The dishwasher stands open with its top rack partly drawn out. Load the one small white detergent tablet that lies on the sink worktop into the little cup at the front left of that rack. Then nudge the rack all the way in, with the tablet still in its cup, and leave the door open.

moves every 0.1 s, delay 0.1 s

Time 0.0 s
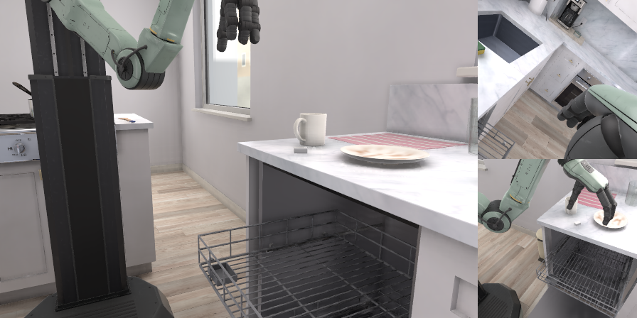C512 R497478415500600500540500408115t519487648i527625649m505626650r484626645e437489470

hold
Rm500498500
Ri497500500m500477498r500488501
Ri495500500m501448482r500451492
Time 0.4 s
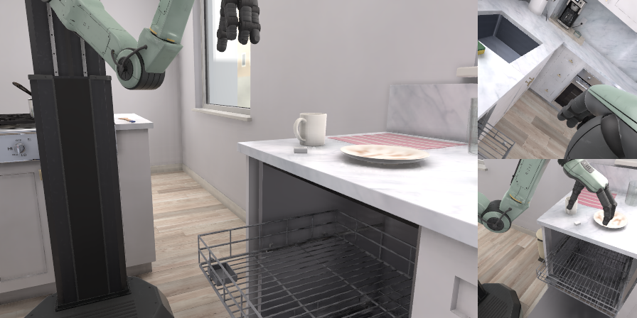C512 R497478415500600500540500408115t519487648i527625649m505624650r484626645e437489470

Ri493500499m502436455r502430465
Rm502453450r503440438
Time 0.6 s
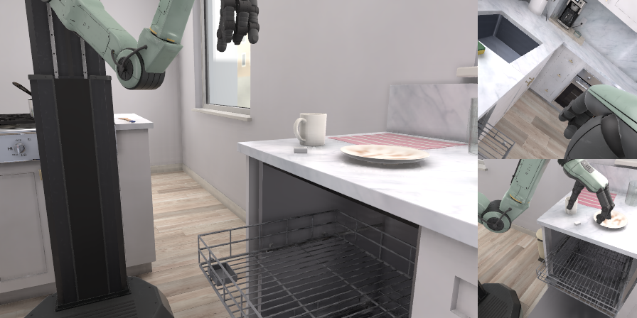C512 R497478415500600500540500408099t519487648i524624649m506586640r483592643e437489470

Rm502480464r504472445
hold
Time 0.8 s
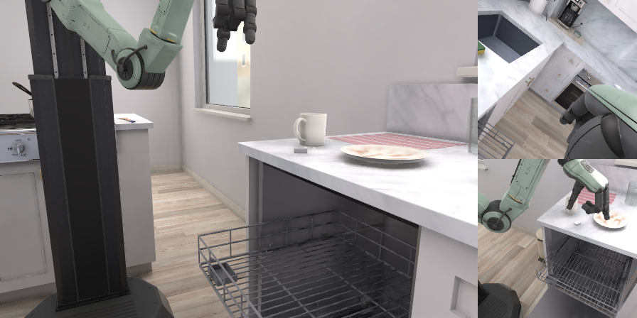C512 R497478415500600500540500408082t519487647i520621650m507555603r487549598e437489470

Rm500498492r500500491
R500500500i500501500m500500494
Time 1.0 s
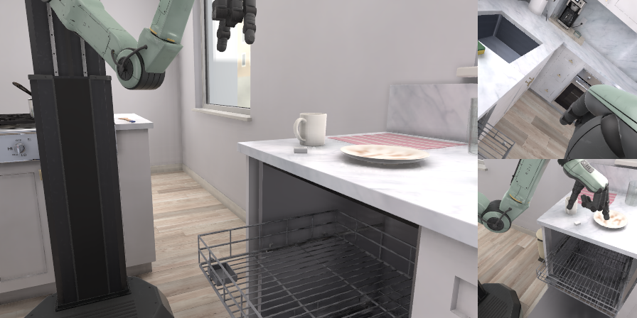C512 R497478415500600500540500408081t520487647i520621650m508553595r487548581e437489470

R507504503501502500500t500503501i500497500m500500496
R518511508503504500500t500507501i500494500
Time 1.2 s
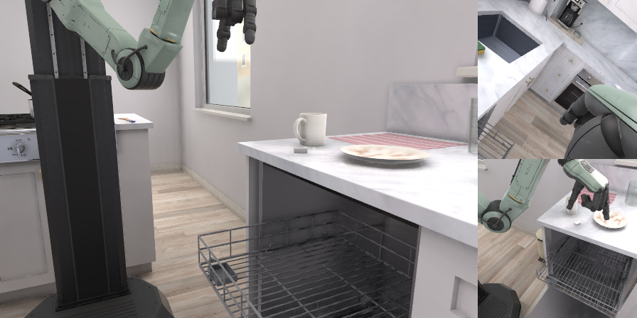C512 R497479415500600500539500408081t520487647i520621650m508552590r487548580e437489470

R527518514504506501500t500510501i500491500
R532522519504508502500t500511500i500490500
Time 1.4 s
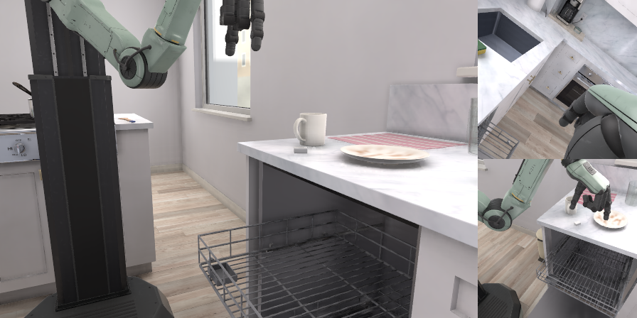C512 R502482417500600503536503407073t520492649i520616650m508553590r487548580e438488471

R534524522504509502500t500510500i500490500
R533525524503509501500t500510500i500489500
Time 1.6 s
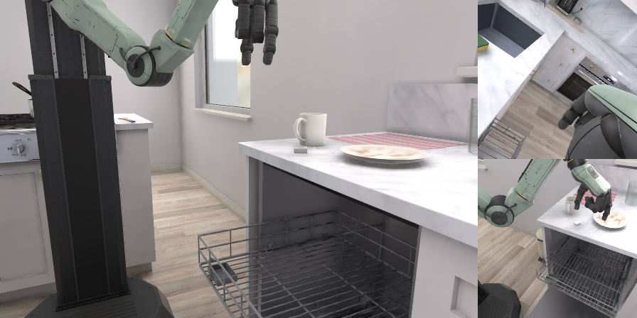C512 R510487422498600507529507405062t520499649i520609650m508553590r487548580e441487474

R531526526502509501500t500511500i500489500
R530527527501508502500t500511500i500489500
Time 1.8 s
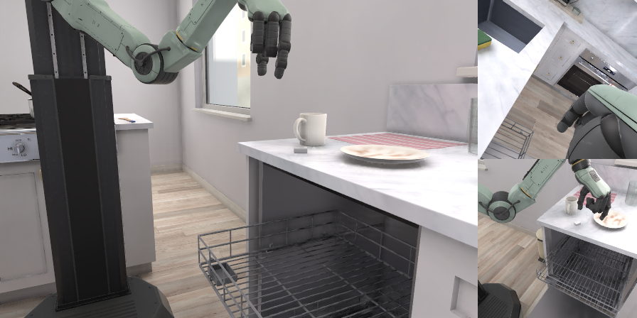C512 R517493428498600509522510403053t520505649i520602650m508553590r487548580e444485478

R528527529501508502500t500511500i500489500
R526527531500509502500t500510500i500495500
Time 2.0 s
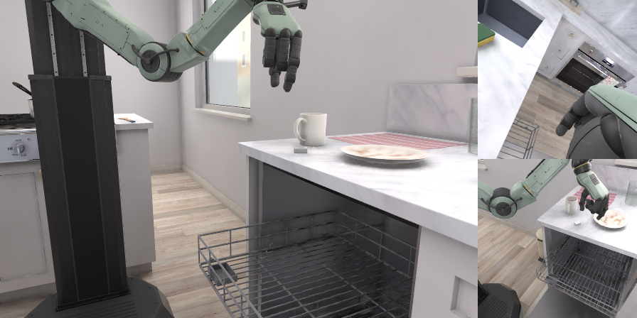C512 R523499434496599510516511402043t520512649i520595650m508553590r487548580e447484482

R523528532499508502500t500510500i500495500
R521528534498508502500t500501500i500496500r500500499
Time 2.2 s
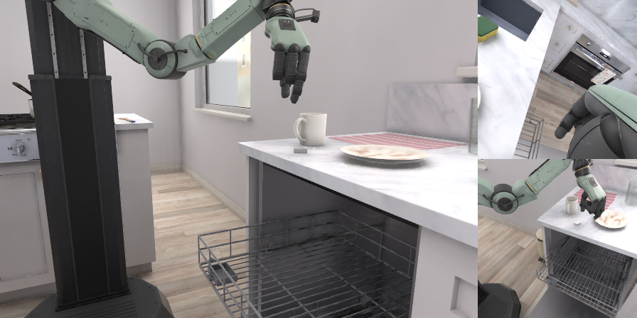C512 R529505441495599511509511401034t520518649i520591650m508553590r487548580e450482487

R519528535497507501500t500509499i501485498m500500497r500500497
R517529536496507501500t499500500i500498500m500500501r500500499
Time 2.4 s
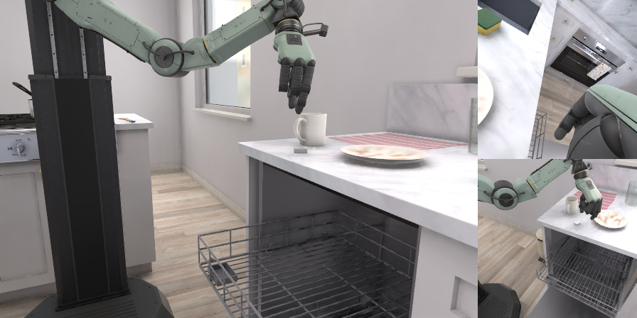C512 R534511448494599509503510400031t520521649i520588650m508552590r487548580e453480491

R513528536496507501500t500503500i499502500m500500501r500500501
R510525535496506501500
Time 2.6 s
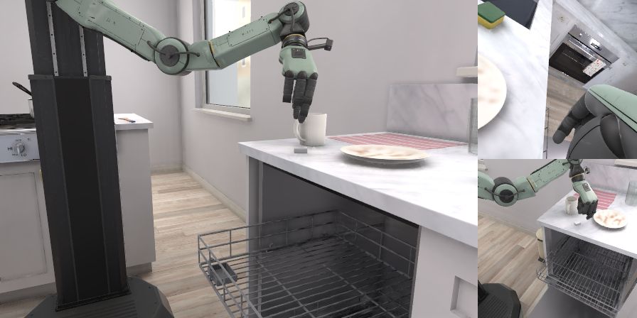C512 R537518456493600507497507400025t519524649i520584650m508552589r487548578e455479497

R507522530496504501500
R504518525496503501500
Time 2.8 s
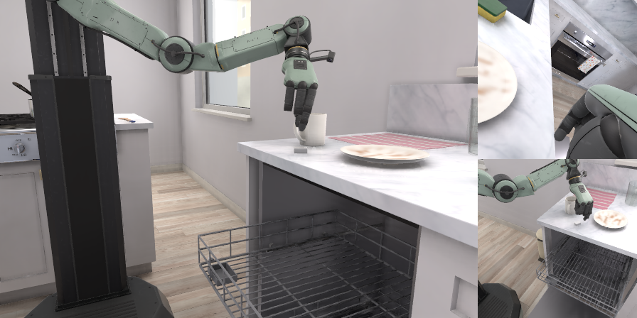C512 R540525465492600503492502400027t519524649i520587650m508552590r487548580e457476504

R502511516497502500500
R501504506
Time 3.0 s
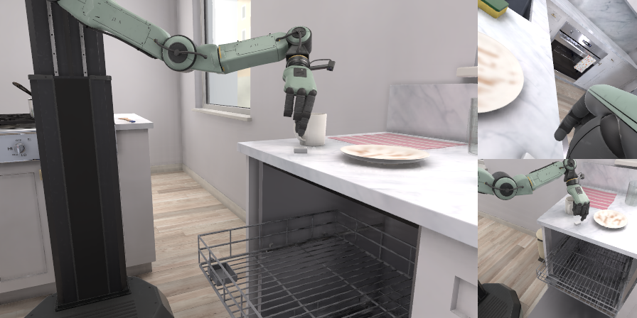C512 R540527468491600501491500400027t520524649i520588650m508552590r487548580e458476505

R500501500
hold
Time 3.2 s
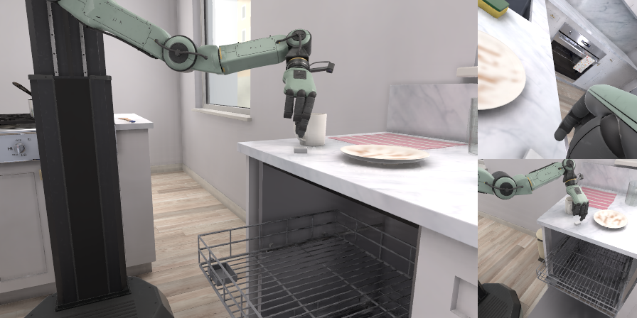C512 R540528469491600500491499400027t520524649i520588650m508552590r487548580e458476507

hold
R501505501500501500500
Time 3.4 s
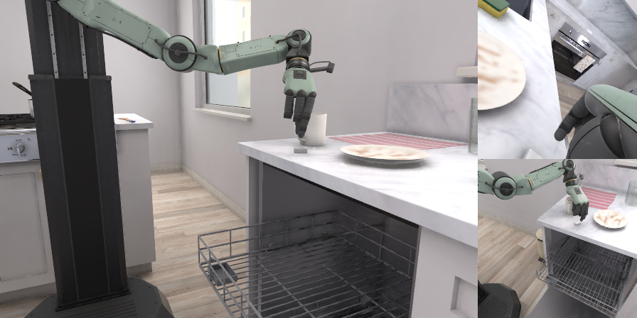C512 R540528469492600501491500400027t520524649i520588650m508552590r487548580e458476507

R501515501
R501520501501502500500
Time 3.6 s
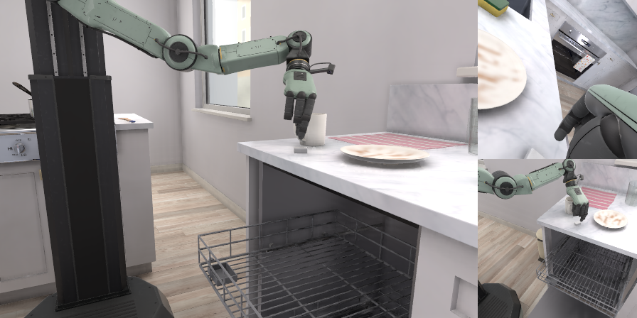C512 R541529469492600501490500401027t520524649i520588650m508552590r487548580e458475507

R502519501t500504500i500496500m500500499r500500499
R502515501500501500500t500502500i500499500m500500499r499500500
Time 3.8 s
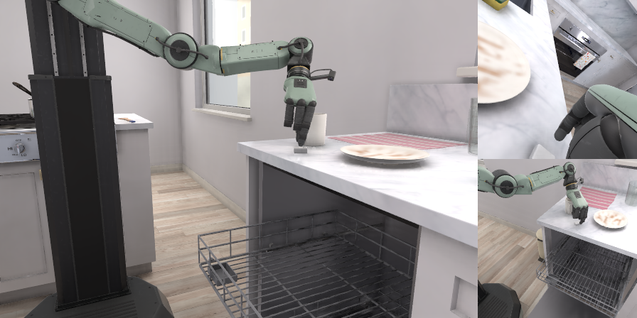C512 R541534469491600502488501401027t520524649i520588650m508552590r487548580e459474507

R501512501500501500500t500504500i500496500m499500500r499500500
R500507501t500504499i500496499m500500499r500500499
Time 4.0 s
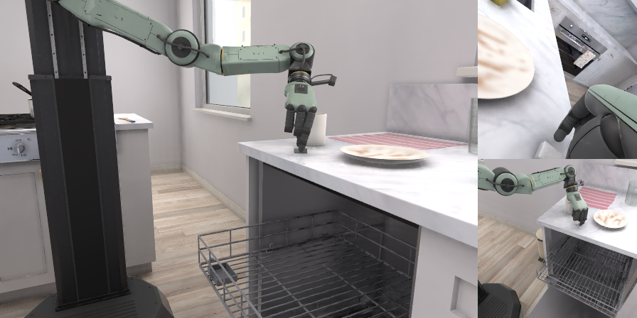C512 R541538470491600501488500401024t520526649i520586650m508552589r486548580e460472507

Rt500501500i500499500m500500501r501500500
Rt500501500i500499500
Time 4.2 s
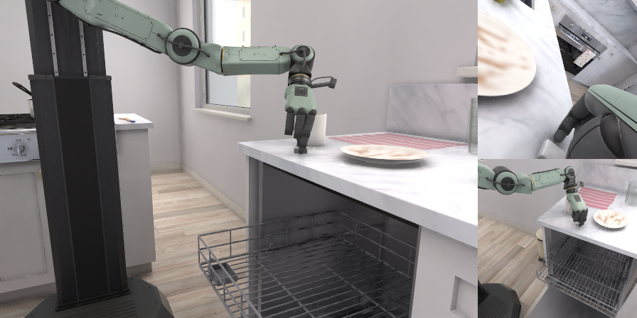C512 R541539470491600502487500401020t520529648i520583649m508552589r486548579e461471507

Rt500505499i500495499m500500499r500500499
Rt500502500i500498500m500501500r500500501
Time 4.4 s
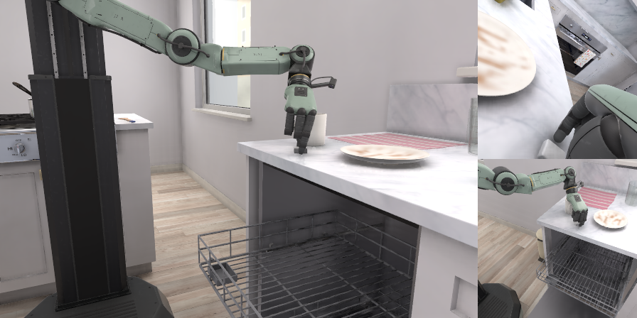C512 R541539470491600502487501401020t520529648i520584650m508552589r487548579e460471507

Rt499504500i500496500
Rt500506501i501494501m500500501r500500501
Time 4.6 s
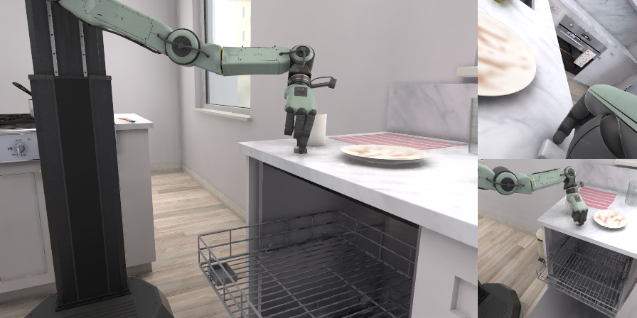C512 R541539470491600502487501401016t520532648i520582649m508552588r487548579e460471507

Rt500509501i501490501m500500501
Rt500502500i500497500r500500499
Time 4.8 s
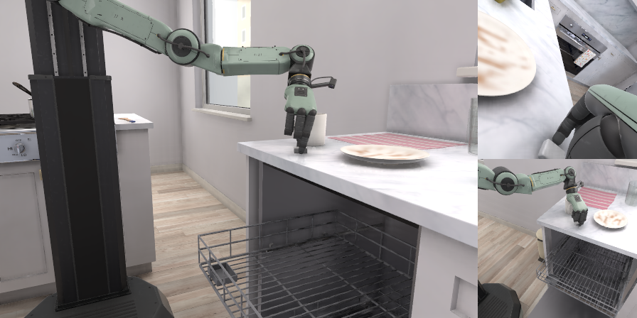C512 R541539470491600502487501401011t519535649i521578650m508553589r487548580e460471507

Rt501506498i501494498m500500497r500500497
Rt501511496i502489496m500500496r500500496
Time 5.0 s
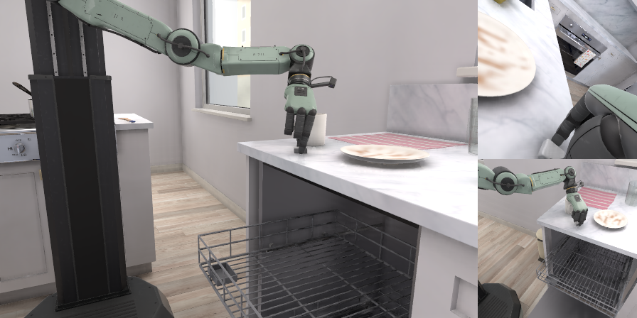C512 R541539470491600502487501401011t519535649i520577651m508553589r487548580e460471507

Rt501512496
Rt501513497i502488497m500500496r500500496
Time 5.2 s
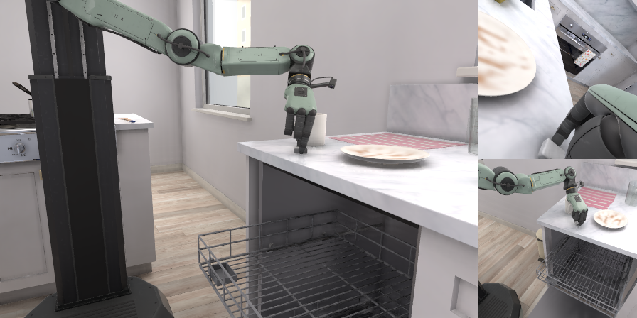C512 R541539470491600502487501401009t520536648i521576650m508553586r487548576e460472507

Rm500500496
Rm500500496r500500497
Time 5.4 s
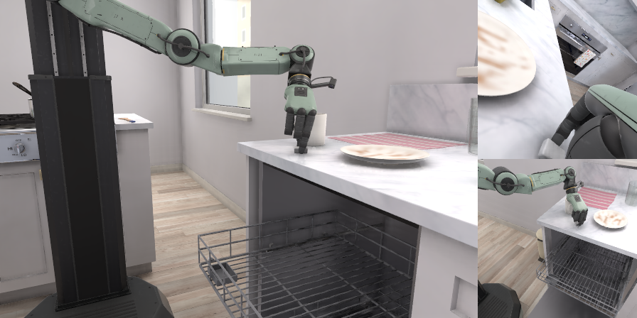C512 R541539470491600502487501401009t520537648i521576650m508553584r487548575e460472507

Rm500500496r500501497
hold
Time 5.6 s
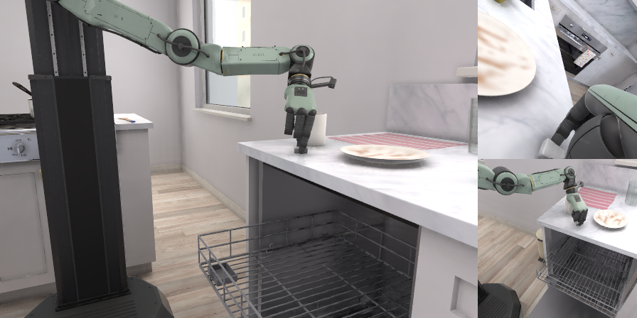C512 R541539470491600502487501401009t520537649i521576650m508553582r487548573e460472507

R500493500m500500496r500501497
R500483500
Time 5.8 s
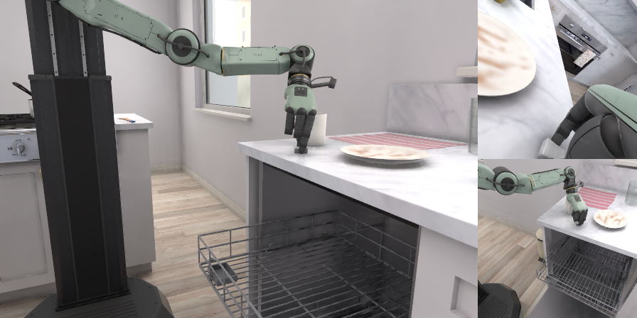C512 R541538470491600502487501401009t520537649i521577650m508553580r487549571e460472507

R496478499500498501500m500501497r500501497
R491479498499495501500
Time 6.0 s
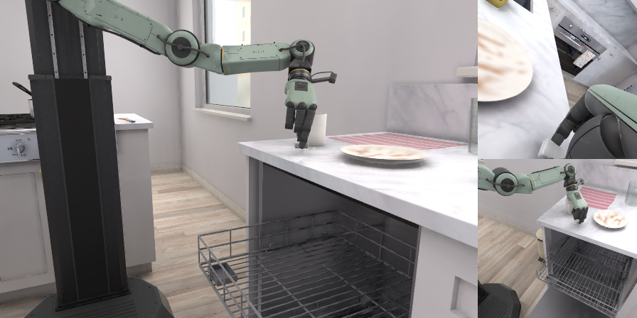C512 R541534470491600502488501401009t520537649i521577650m508553577r487550570e460472507

R487481498499493502500
R483486498499491503500r499502499
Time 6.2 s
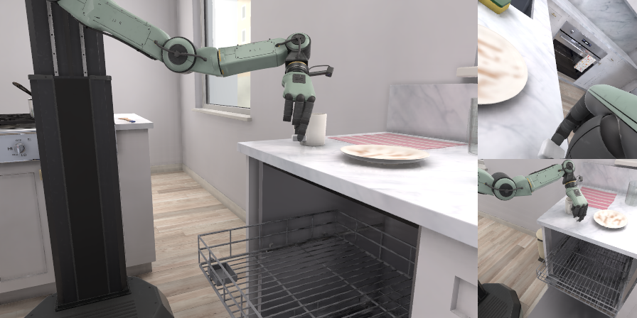C512 R539529469491600500492500400009t519537649i521577650m508554576r487550568e457477507

R479492496499488503500
R475498496499486504500
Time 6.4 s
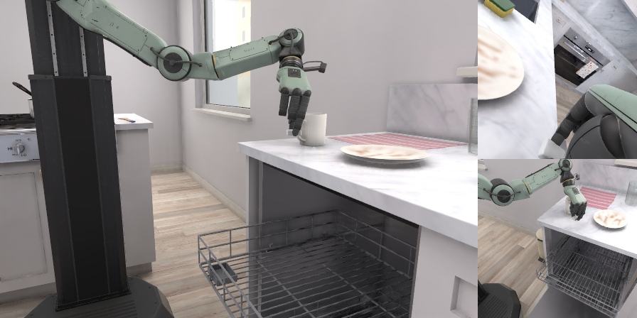C512 R535526469489599499500499400009t519537649i521577650m508554576r486551567e454483507

R471500496498485505500
R469500495498483505500
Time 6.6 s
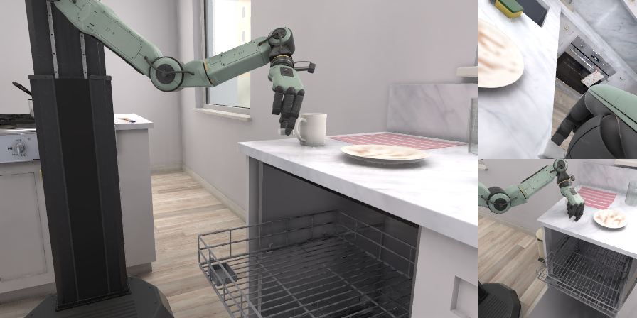C512 R529526468486599497512498401009t519537649i521577650m508554576r486552567e448490507

R468501495498483505500
R468501495498483505500
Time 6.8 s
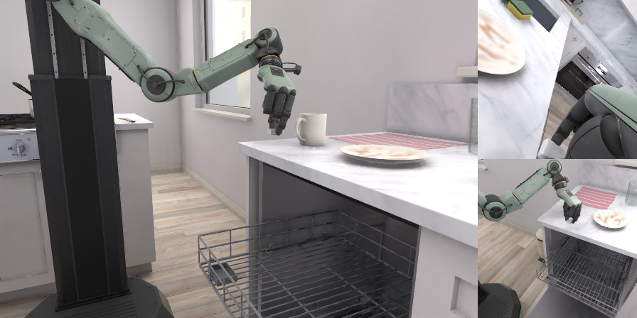C512 R522526467484598493525497403009t519537649i521577650m508554576r486552567e441498507

R468502496498482505500
R468505496498482505500
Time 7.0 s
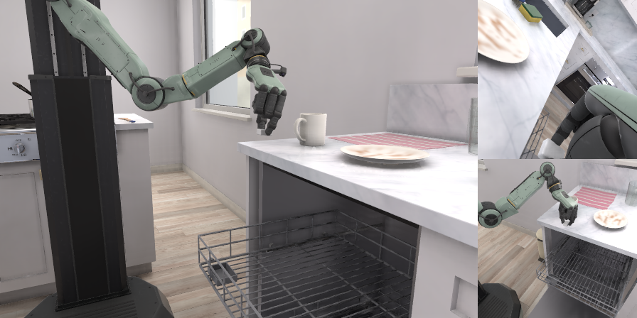C512 R515526466482598489538497407009t519537649i521577650m508554576r486552567e434504507

R468509495498483505500
R468514495498483505500
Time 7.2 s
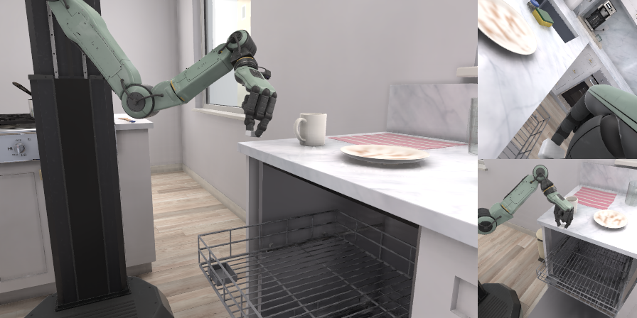C512 R508527465480597485550497414009t519537649i521577650m508554576r486552567e426510507

R468525496498483505500
R470534496498484505500
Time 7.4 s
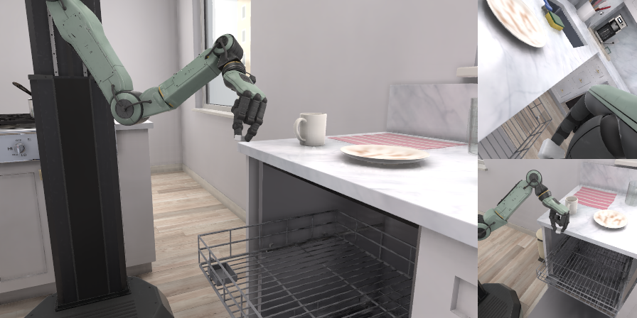C512 R500531463479596480562497421009t519537649i521577650m508554576r486552567e418515507

R474542496499487504500
R481548497499490502500
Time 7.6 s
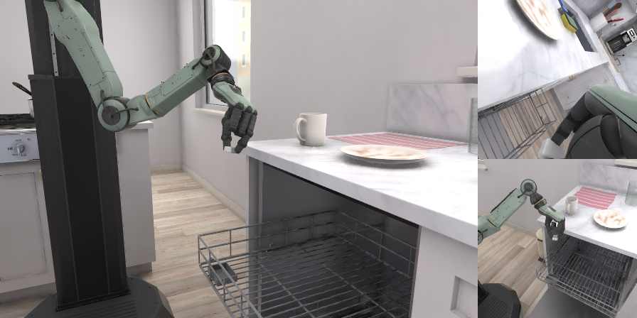C512 R494539462478595476571499429009t519537649i521577650m508554576r486552567e408520507

R487552498499493501500
R492553499500496501500t502512497
